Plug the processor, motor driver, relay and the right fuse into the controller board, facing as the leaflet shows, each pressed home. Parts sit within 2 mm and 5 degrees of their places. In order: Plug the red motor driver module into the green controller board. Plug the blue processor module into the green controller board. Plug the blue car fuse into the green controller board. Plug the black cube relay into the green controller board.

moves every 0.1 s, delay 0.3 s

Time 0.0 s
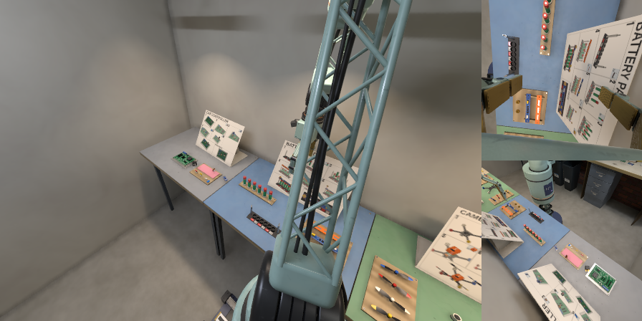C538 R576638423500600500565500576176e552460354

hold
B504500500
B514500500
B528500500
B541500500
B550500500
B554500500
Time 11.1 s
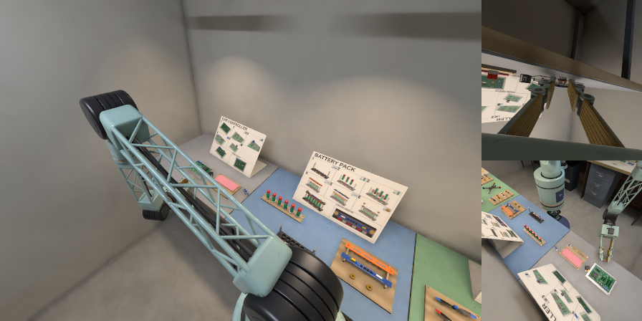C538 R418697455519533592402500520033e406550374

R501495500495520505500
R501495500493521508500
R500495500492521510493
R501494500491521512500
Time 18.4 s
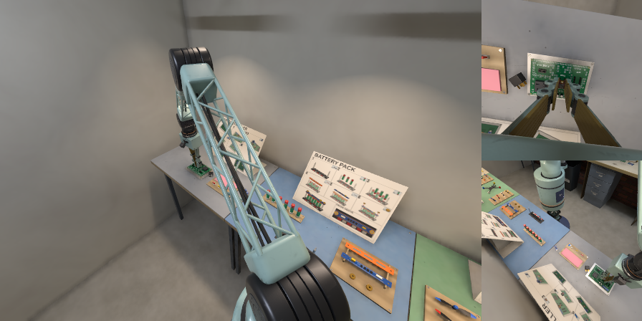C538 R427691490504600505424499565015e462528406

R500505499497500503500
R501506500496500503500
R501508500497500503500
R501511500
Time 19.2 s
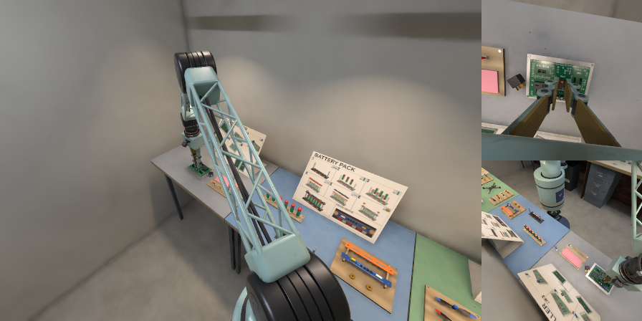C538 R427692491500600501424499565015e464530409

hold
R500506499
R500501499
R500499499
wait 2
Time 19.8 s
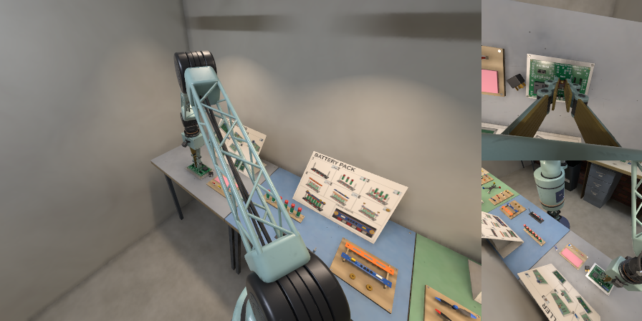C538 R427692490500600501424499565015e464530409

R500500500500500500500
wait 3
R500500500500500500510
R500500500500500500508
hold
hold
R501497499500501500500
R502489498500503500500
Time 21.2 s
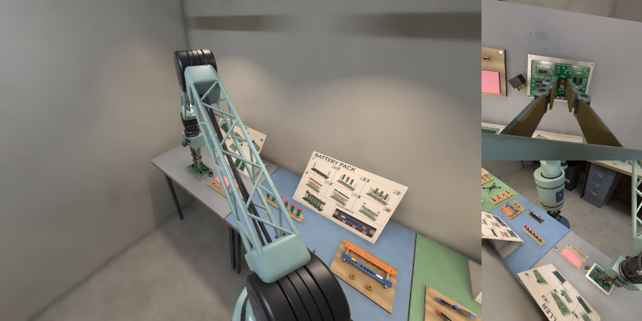C538 R428689489499600501426499567023e466526407

R534497478498523500500
R537499476498524500500
R538500475498525499500
R539499474498526499500
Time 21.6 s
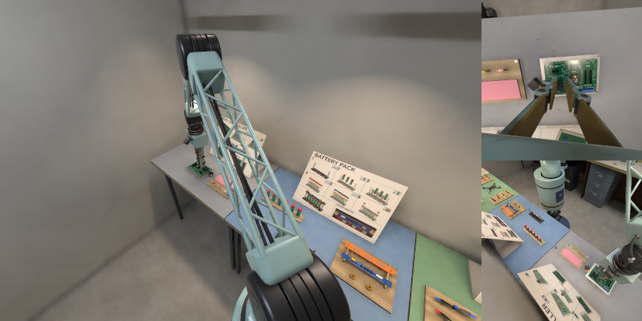C538 R439685482499600502447498584027e473515404

R538500474498525499500
R538500475498525499500
R537501475498525499500
R537500476498525499500
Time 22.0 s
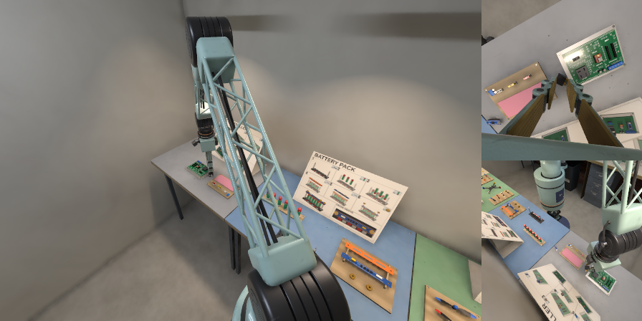C538 R456685471499600502483498599028e482506401

R537500476498525499500
R537500476499525499500
R537500476499525499500
R536500476499525499500
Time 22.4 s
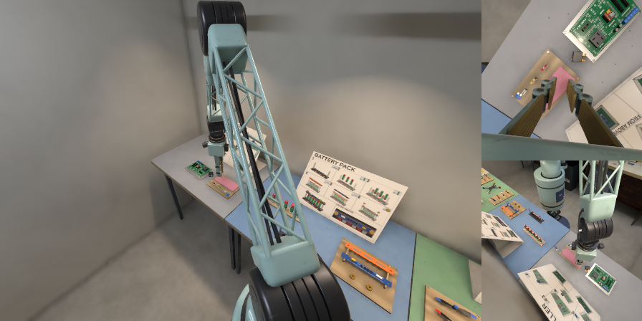C538 R472685460499600501522499598028e491499399

R536501477499525499500
R536501476499525499500
R534502477498524499500
R531505479498522499500
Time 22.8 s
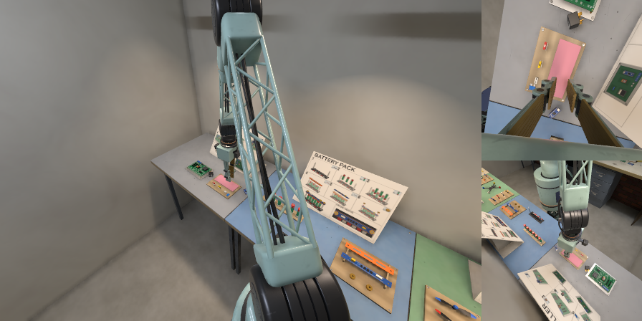C538 R489685449499600502558499582028e501494396

R527508482499520499500
R521512486499517499500
R514515490498513499500
R507515495498508499500
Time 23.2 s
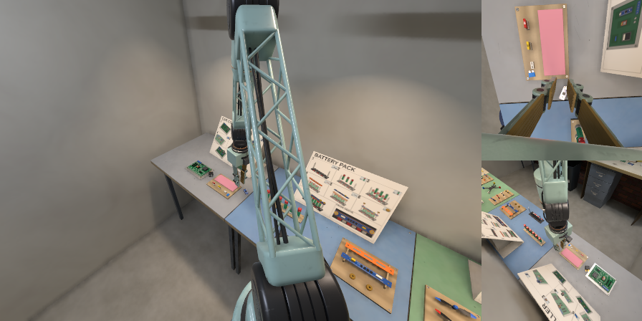C538 R503686439499600502583500556028e510492396

R503511498499504499500
hold
hold
hold
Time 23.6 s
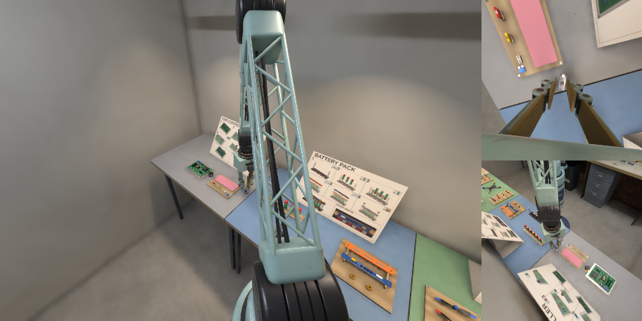C538 R509692436500600500592500540028e513496400

hold
hold
hold
R500500501
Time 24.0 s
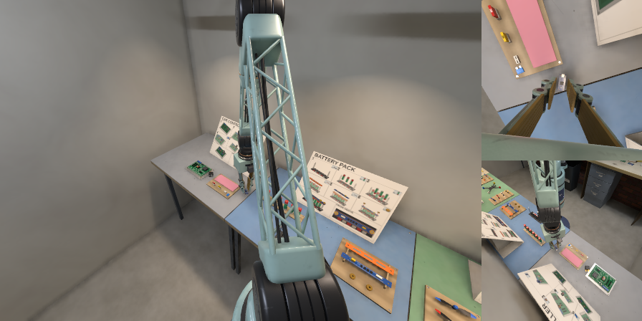C538 R509693436500600500592500540028e512496400

R499500501
hold
hold
hold
R500504500
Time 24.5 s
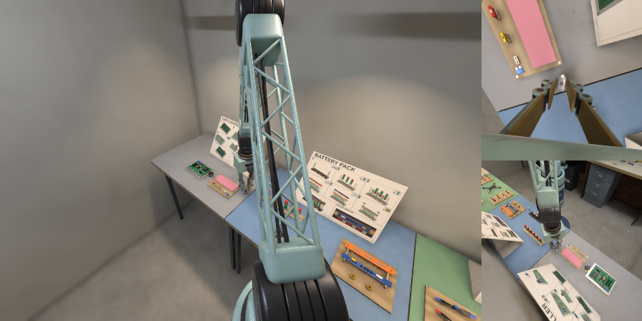C538 R509693436500600500592500540028e512496400

R501508500
R501509500
R500506500
hold
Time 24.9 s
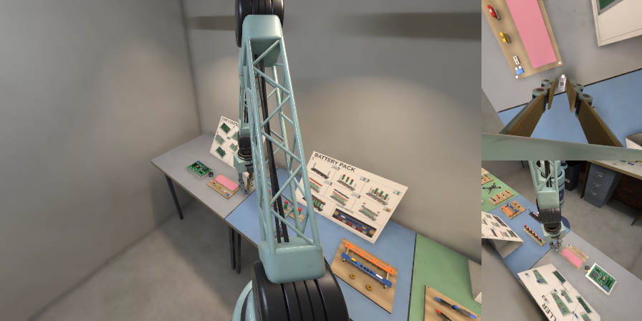C538 R509695436500600500592500540028e512498401

hold
R500500500
R500500500500500500472
hold
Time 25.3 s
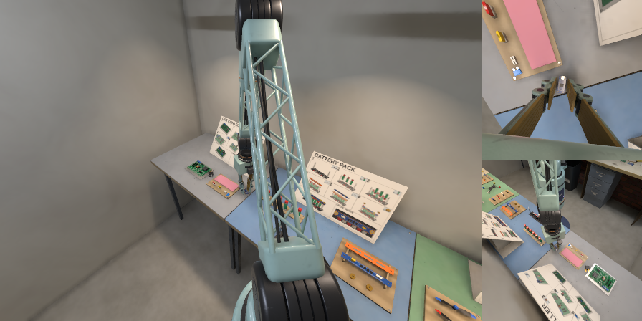C538 R509696436500600500592500540028e512499402

R500500500
hold
hold
hold
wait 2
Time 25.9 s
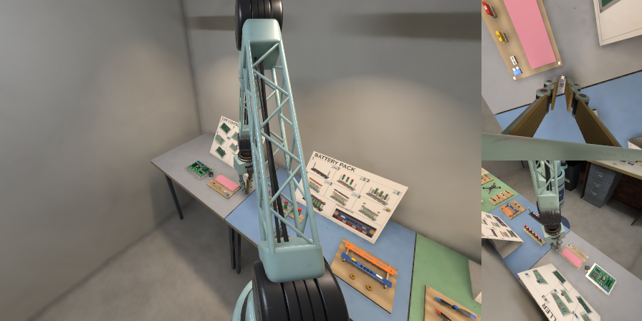C538 R509696436500600500592500540017e512499402

R499492501500498500500
R497484502500495500500
R491479505500491500500
R485479510501487500500
R478482515500482500500
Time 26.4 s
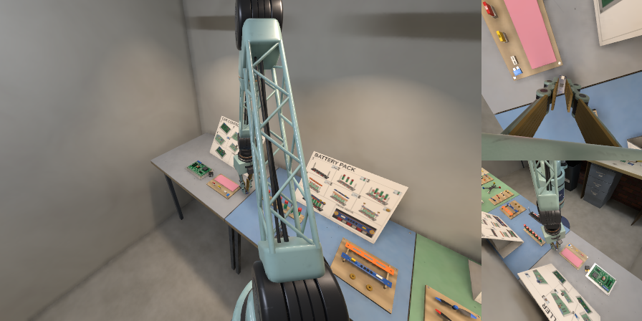C538 R508694436500600500591500542017e512496400

R472487520500479500500
R467493523500478500500
R464496524500477500500
R463498525501476500500
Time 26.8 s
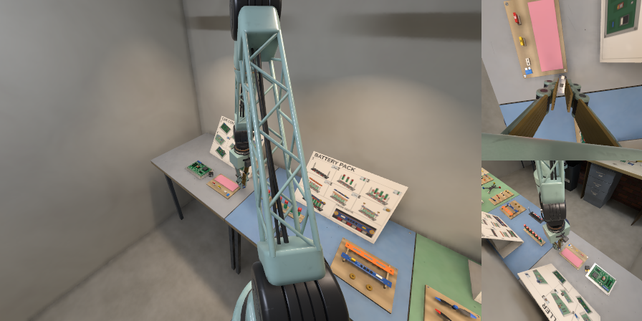C538 R501685441500600501579499562017e506492396

R462499525501476501500
R462499525501476501500
R462499526501476501500
R461499526501477501500
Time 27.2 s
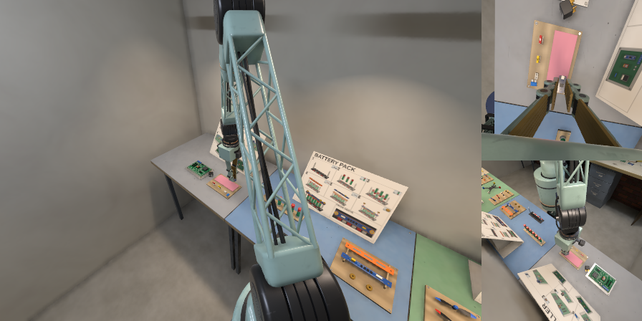C538 R485684452502600500552499586017e495496397

R461500527501477501500
R461499527501476501500
R461500526501476501500
R460499526502476501500
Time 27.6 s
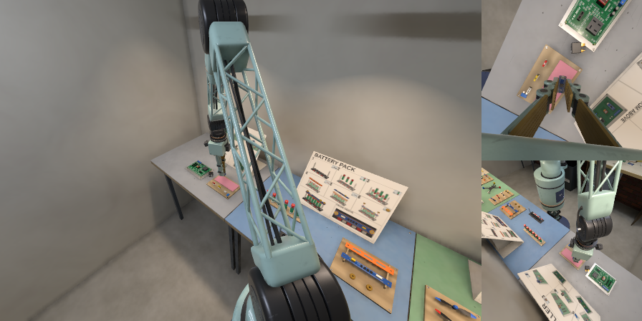C538 R468683464502600500517500599017e485503399

R460499527502476501500
R460499528502476501500
R460500527502477501500
R461500527502477501500
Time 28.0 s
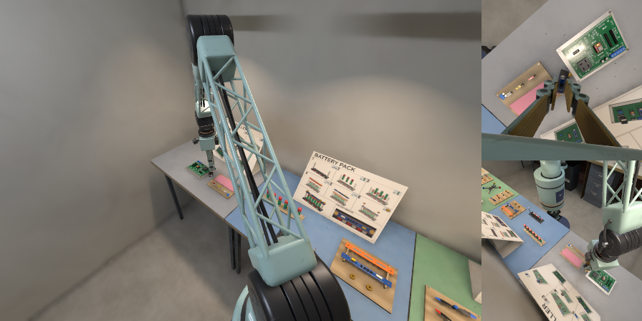C538 R450682475502600500479501598017e475511402

R463501526503478501500
R467504523502481501500
R472507519502483501500
R479512515502486500500
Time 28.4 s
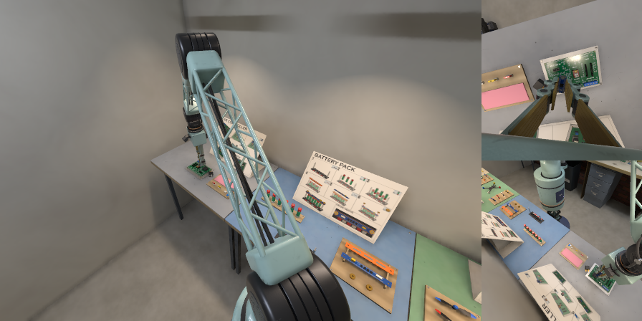C538 R433682488503600501446501584017e466522405

R485514511501490500500
R492513506501494501500
R497511502501497501500
hold
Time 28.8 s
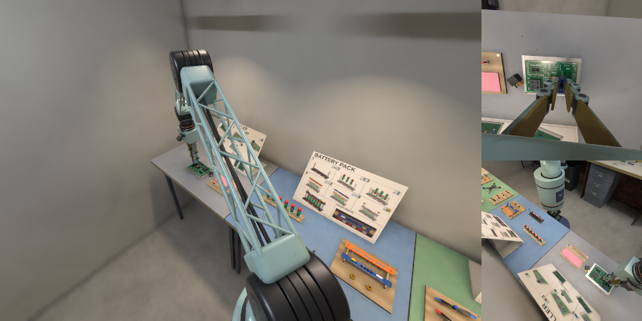C538 R421686495503600502427501568017e460533408

R500502500
hold
hold
R501502500
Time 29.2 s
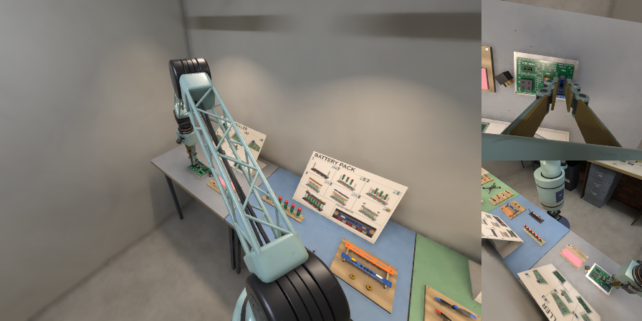C538 R420689496502600503424500565017e459535409

R501503500
R500504500
R500503499
R499503499
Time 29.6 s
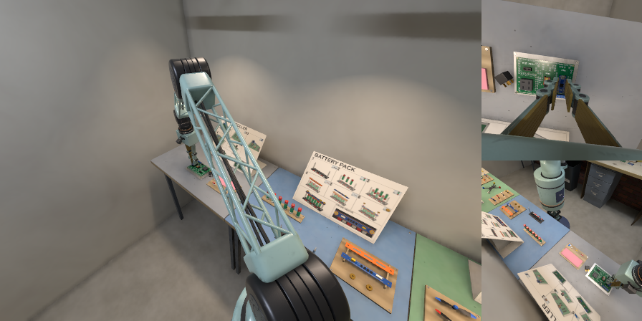C538 R420690496502600503424500565017e459535409

R499503498
R499504499498500501500
R500505500
R501506500498500502500
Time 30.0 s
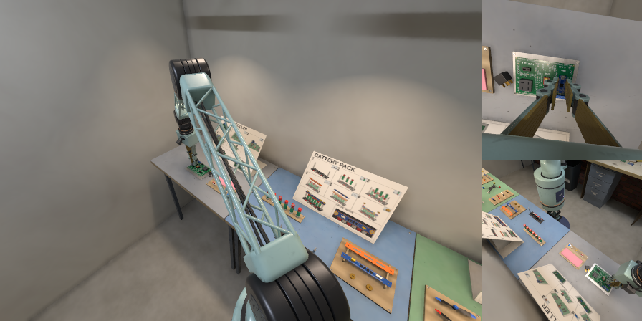C538 R420690496502600503424500565017e459535409

R501508500499500502500
R501512500
R500514500
R500515500
